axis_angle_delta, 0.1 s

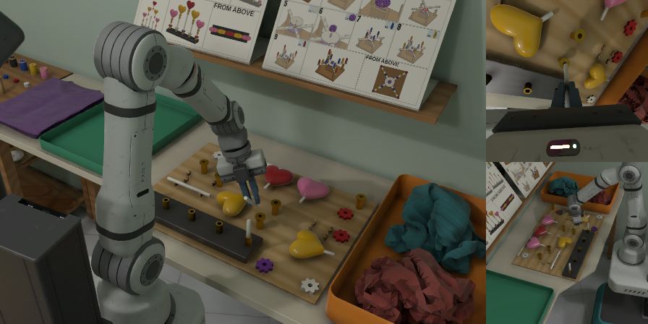R 405 -117 900, 0 -34 -94, 38 -87 31, 9. Base. Camera -497 -480 1685, 75 33 -57, 41 -91 2

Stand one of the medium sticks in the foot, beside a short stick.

position: -1.0 1.5 0.6; rotation: -0.21 0.89 0.41 9.8; gripper: 0.0
base: 0.0 0.0 0.0
